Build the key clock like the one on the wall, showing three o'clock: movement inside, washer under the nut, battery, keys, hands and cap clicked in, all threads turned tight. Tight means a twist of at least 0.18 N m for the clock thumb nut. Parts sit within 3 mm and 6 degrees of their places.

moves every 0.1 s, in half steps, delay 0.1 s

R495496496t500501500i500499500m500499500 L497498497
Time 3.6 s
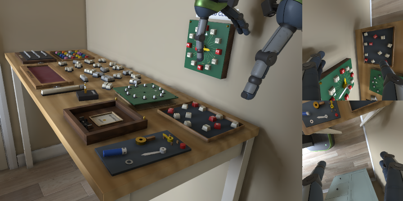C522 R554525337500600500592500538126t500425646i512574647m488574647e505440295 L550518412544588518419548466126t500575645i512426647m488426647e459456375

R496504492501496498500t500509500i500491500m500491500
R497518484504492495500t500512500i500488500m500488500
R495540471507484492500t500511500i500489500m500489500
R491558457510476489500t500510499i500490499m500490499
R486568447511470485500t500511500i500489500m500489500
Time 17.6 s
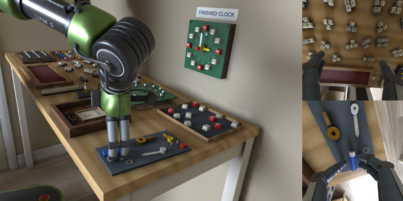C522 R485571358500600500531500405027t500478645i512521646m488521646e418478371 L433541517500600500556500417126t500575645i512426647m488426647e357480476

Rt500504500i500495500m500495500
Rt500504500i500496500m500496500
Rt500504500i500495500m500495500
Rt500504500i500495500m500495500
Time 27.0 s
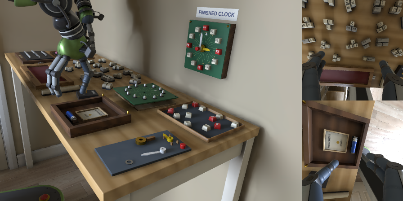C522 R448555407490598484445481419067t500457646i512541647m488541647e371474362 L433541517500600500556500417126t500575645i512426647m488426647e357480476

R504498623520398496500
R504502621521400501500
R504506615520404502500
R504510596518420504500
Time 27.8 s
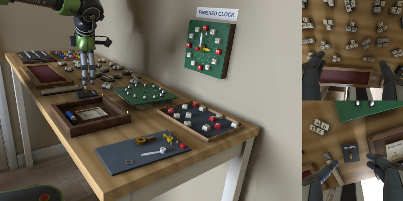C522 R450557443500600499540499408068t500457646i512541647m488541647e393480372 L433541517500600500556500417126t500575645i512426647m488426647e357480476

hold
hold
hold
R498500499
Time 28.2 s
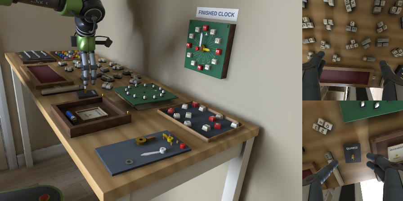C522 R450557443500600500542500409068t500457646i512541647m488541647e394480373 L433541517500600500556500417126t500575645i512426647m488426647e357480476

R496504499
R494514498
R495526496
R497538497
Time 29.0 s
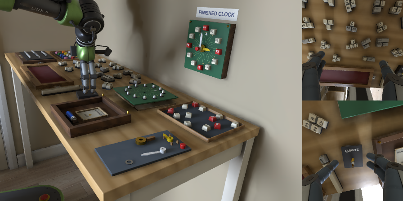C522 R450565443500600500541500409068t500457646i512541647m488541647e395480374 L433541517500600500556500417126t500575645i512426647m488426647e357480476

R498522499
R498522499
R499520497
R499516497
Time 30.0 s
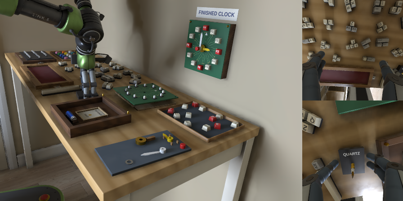C522 R450571443500600500541500409067t500457646i512541647m488541647e397480375 L433541517500600500556500417126t500575645i512426647m488426647e357480476

Rt500504500i500498500m500498500
Rt500505499i500496499m500496499
Rt500511497i500491498m500491498
Rt500518496i500485497m500485497
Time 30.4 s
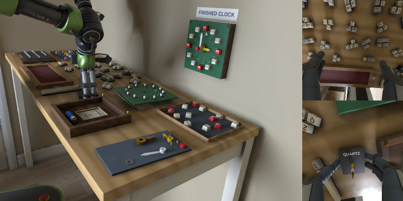C522 R450571443500600500541500409054t500464646i512535647m488535647e397480375 L433541517500600500556500417126t500575645i512426647m488426647e357480476

R498498499
R498494499t500516497i500486498m500486498
R499486497
R502472486500498500500
R509456467500496500500
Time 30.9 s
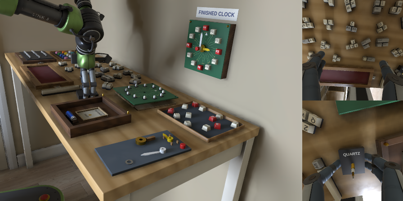C522 R450570443500600500542500409051t500466645i512534646m488534647e397480375 L433541517500600500556500417126t500575645i512426647m488426647e357480476

R518450439500492500500
R527452412500488500500
R534466391500484500500
R538482380500482500500
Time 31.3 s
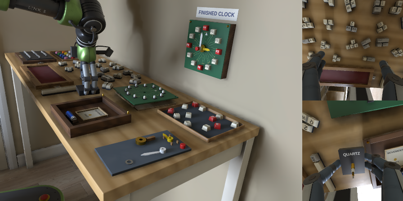C522 R453563435500600500545500411051t500466645i512533647m488534647e393480373 L433541517500600500556500417126t500575645i512426647m488426647e357480476

R539500376498482499500
R537510382498482499500
R529518404498486499500
R521520431498490499500
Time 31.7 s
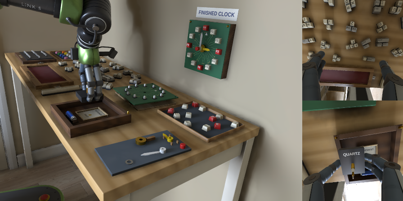C522 R459561414500600501554501416051t500466645i512533647m488534647e390480375 L433541517500600500556500417126t500575645i512426647m488426647e357480476

R511516461498494499500
hold
hold
hold
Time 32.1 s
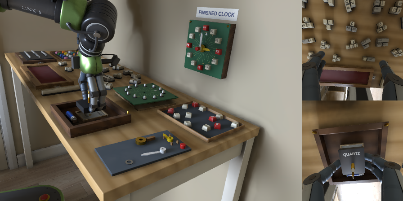C522 R462564405500600501558500419051t500466645i512533647m488534647e392480377 L433541517500600500556500417126t500575645i512426647m488426647e357480476

hold
R500506500498500499500
R500514500496500499500
R500518500
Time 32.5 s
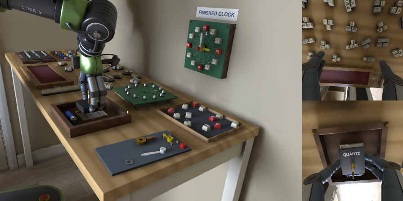C522 R462564405500600500558500419051t500466645i512533647m488534647e392480377 L433541517500600500556500417126t500575645i512426647m488426647e357480476

R498518499
R498514499
R498512499
R498510499
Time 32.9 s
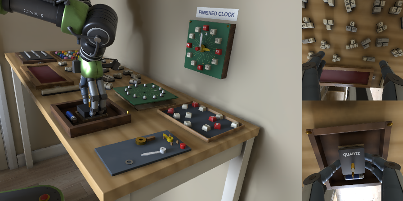C522 R462568405500600498558498419051t500466645i512533647m488534647e393480377 L433541517500600500556500417126t500575645i512426647m488426647e357480476

R498508499
R498506499
hold
hold
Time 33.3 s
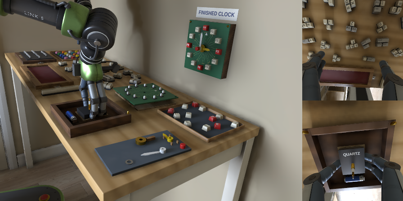C522 R462569405501600498558498419051t500466645i512533647m488534647e394480377 L433541517500600500556500417126t500575645i512426647m488426647e357480476

R498500499t500512498i500489498m500489498 L528512478503502499500
R498498499t500504500i500496500m500496500 L563524456505502497500
R498494499t500499500i500501500m500501500 L595538435509504499500
R498486499t500498500i500502500m500502500 L611544425509504497500
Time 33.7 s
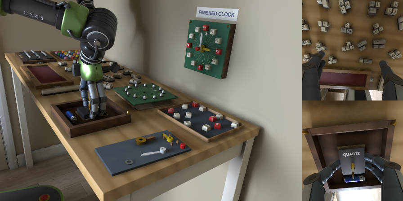C522 R462569405501600498558498419052t500465645i512534647m488534647e394480377 L439544513500600502555501417126t500575645i512426647m488426647e358480478

R498470499t500497500i500503500m500503500 L617546419511504497500
R498452499t500496500i500504500m500504500 L621548416510504495500
R498436499t500488500i500511500m500511500 L618546417510506495500
R498430499500498500500t500481500i500519500m500519500 L615546420508506494500
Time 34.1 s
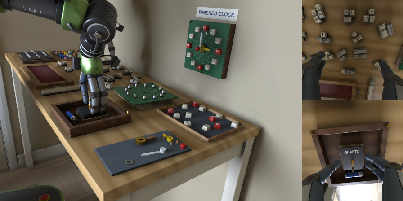C522 R462564405501600498558498419060t500461645i512538647m488538647e392480377 L459552500501600508553506416126t500575645i512426647m488426647e366480483

R508438501502486494500 L599538430508504494500
R519454500504470489500t500491500 L580530444506502496500
R537474502504442480500 L547518465503502497500
R554488503502416475500
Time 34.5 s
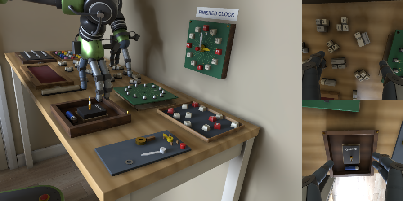C522 R464554405505600500566497425094t500444645i512555647m488555647e390480376 L476559488503599513552510415126t500575645i512426647m488426647e381479485

R565500507496398473500
R571506509489390477500 L498498499501500498500
R575508510481388481500
R577508509475386486500
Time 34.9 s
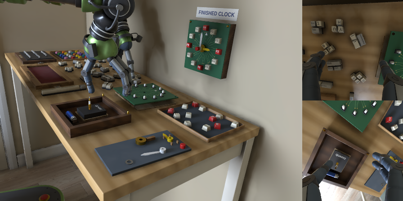C522 R476554406518598504595483475095t500444646i512555647m488555647e398480378 L477559487504599513551509415126t500575645i512426647m488426647e384478485

R577508509472388489500
R577508509469388492500
R577508509467388498500
R577508509466388501500
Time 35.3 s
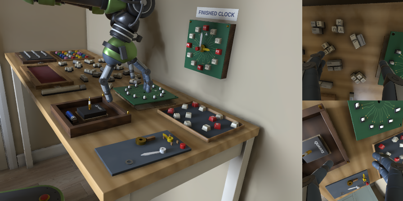C522 R488556407522597503591478534095t500444646i512555647m488555647e412480383 L478559487504599514551510415126t500575645i512426647m488426647e383478485

R577508509466388508500
R577508509468386513500
R577508509471384518500
R578506507476384522500
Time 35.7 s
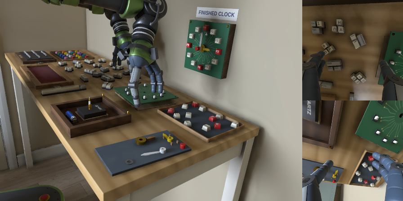C522 R502558409519598498549493587095t500444646i512555647m488555647e425476390 L477559487504599514551510415126t500575645i512426647m488426647e383479485

R576506506480386515500
R572506505487390508500
R559508505493404502500
R549504504497424497500
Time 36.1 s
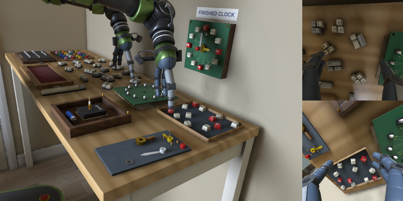C522 R517559410511599496476507597095t500444646i512555647m488555647e434473395 L478560487504599514551509415126t500575645i512426647m488426647e383479485

R529502501499452496500
hold
hold
hold
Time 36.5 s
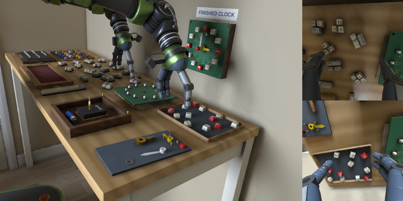C522 R522560410513599498450508586095t500444646i512555647m488555647e433473393 L477559487504599514551510415126t500575645i512426647m488426647e383479485

hold
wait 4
R494510500502500501500t500491500i500509500m500509500 L497508495
R492522499t500483500i500517500m500517500 L496520492
R492532497t500486501 L496532492
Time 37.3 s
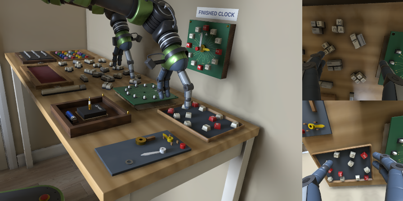C522 R522560410513599498450508586098t500442646i512557647m488557647e433473393 L477560487504599514551510415126t500575645i512426647m488426647e383479485

R496534499t500489499i500510499m500510499 L497534495
R498530499 L499530497
R497522503 L501522498500502500500
R494514506t500499500i500501500 L502512494
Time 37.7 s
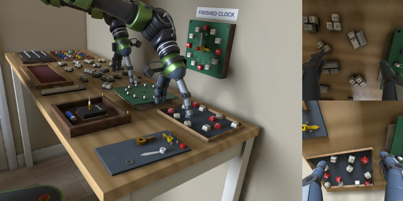C522 R521566410513599499450507587126t500426645i512573647m488573647e435472394 L477565486504599514551510415126t500575645i512426647m488426647e385478485

R490504511 L504504489
R489498513 L505500485
R489496513 L507498485
R492498510 L504498489
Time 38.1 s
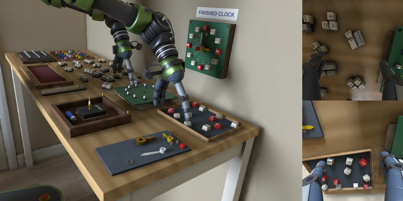C522 R520568412513599499450508587126t500424645i512574646m488574646e436472395 L478567485504599514550510414126t500575646i512426647m488426647e387478485

hold
Ri500504499m500504499 L501500496t500505498
Ri500505498 Lt500506497
Ri500506497m500506498 Lt500507497
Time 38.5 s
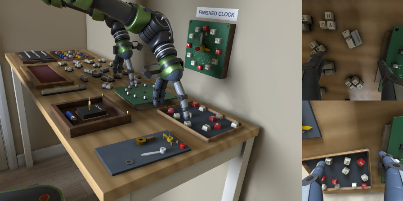C522 R520568413513599499451507587126t500425645i512570648m488570648e436472395 L479567483504599514550510414126t500570647i512426647m488426647e387478485

Ri500507497m500507497 Lt500509496
R496492501i500508497m500508497 L499492496
R494484500i500509497 L497482495t500510496
R487472494m500509496 L492472487500498500500t500511496
R480464485i500509496m500509496 L484462478t500512495
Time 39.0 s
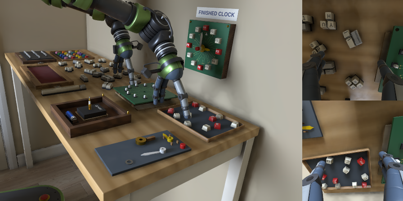C522 R520566413513599498450508587126t500425645i512571648m488571648e435472395 L478566483504599514551510414126t500571647i512426647m488426647e387478484

R471458474i500510496m500510496 L470456465
R461454464502498501500i500511495 L461452453498498499500t500512494
R456454456502496501500i500511495m500511495 L451452444498496499500t500513494
R451456450i500511495 L449452437t500514493
